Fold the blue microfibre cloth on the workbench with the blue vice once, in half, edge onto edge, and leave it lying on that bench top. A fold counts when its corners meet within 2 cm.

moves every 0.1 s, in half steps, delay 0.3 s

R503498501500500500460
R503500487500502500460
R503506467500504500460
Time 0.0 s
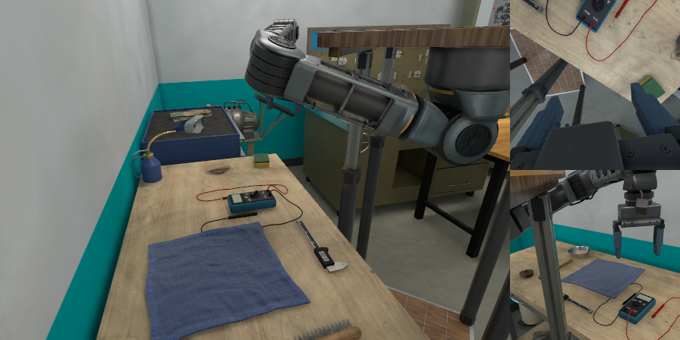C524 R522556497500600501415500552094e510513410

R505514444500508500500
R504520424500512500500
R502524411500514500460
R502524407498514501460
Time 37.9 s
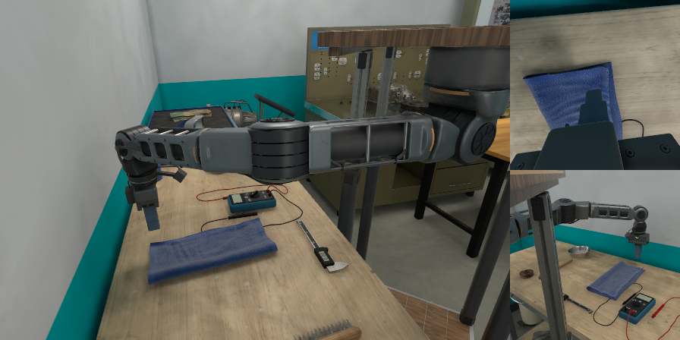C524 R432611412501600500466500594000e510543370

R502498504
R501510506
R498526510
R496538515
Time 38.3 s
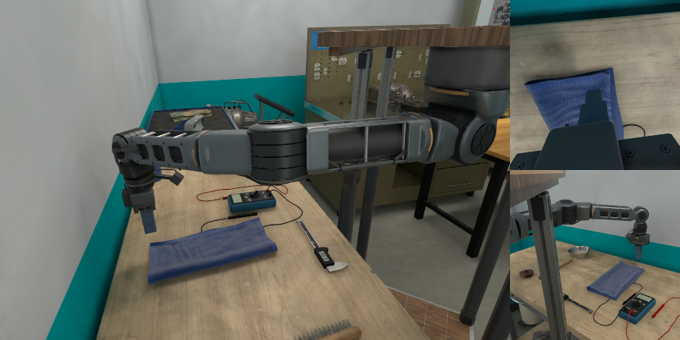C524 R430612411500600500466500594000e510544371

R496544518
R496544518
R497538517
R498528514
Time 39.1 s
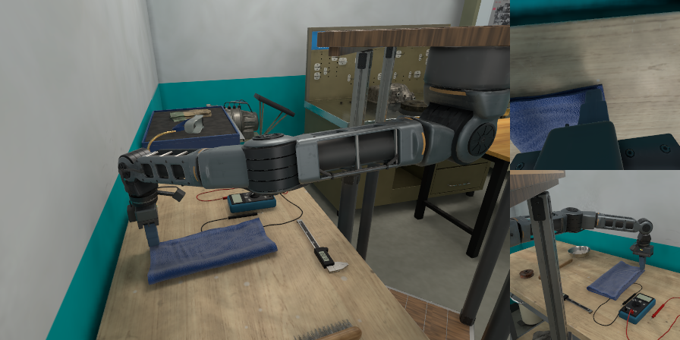C524 R428627417500600500466500594000e508553379

hold
R503476501
R504452503500504500540
R512430501501516502540
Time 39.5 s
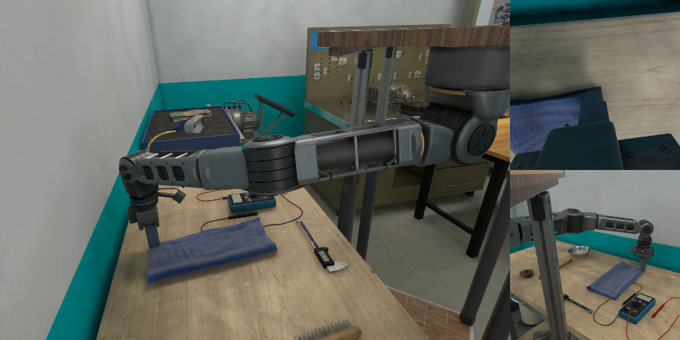C524 R428629418500600500466500594000e508554379

R521418498500528500540
R533414495500532500540
R543418492500534500540
R557426485500536500540
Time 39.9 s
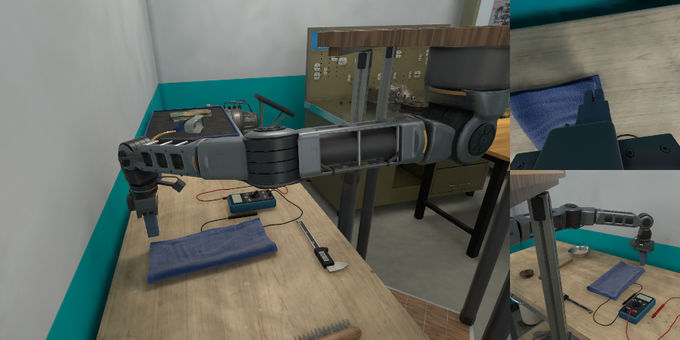C524 R429618418500600500474500597006e508549377

R568436484502534499540
R577448479501534497540
R581458475499536498540
R583466474500534500538
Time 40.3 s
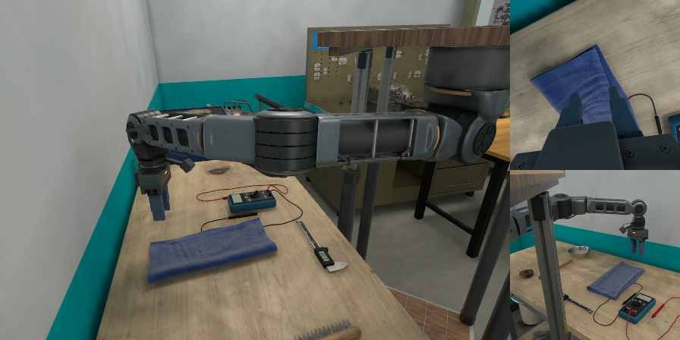C524 R438603416499600500497500600038e513538366

R583474474502532499500
R573482477501530497500
R558490482499524498500
R534494492
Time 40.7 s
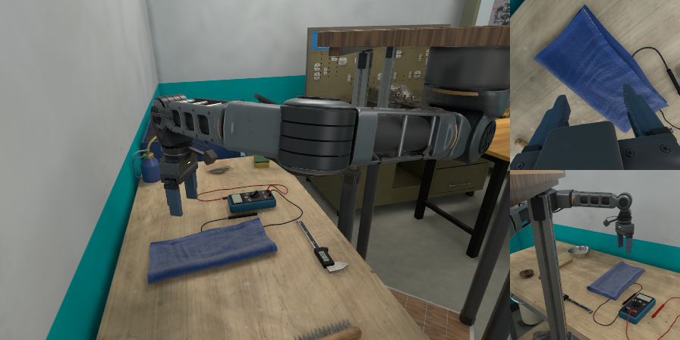C524 R457593410499600500527500596078e522531350

R513496498
R503498501
hold
R503498501500502500500
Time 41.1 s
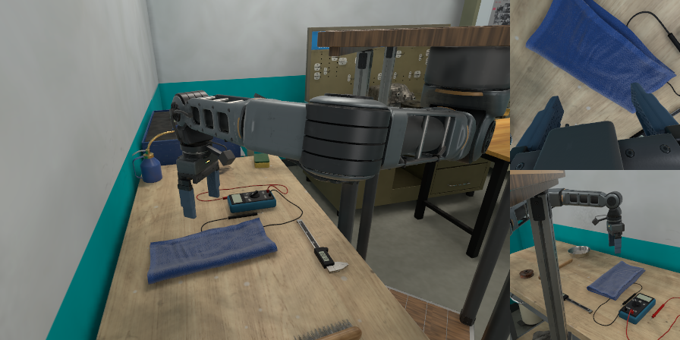C524 R467591406499600500540500592094e529528341

hold
R501496502500500500500
hold
hold
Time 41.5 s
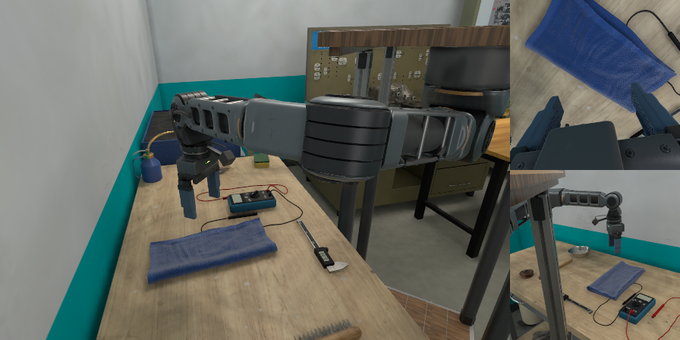C524 R467592406500600500540500591094e529529341

hold
hold
hold
hold
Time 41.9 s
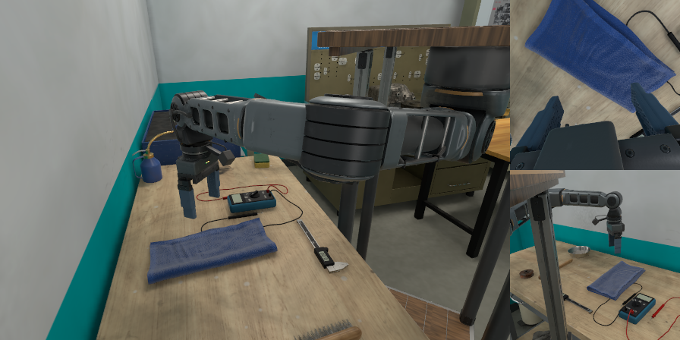C524 R467592406500600500540500592094e529529341

hold
hold
hold
hold
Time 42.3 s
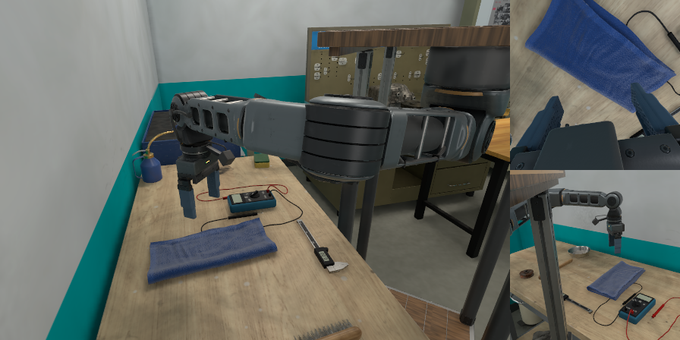C524 R467592406500600500540500592094e529529341

done
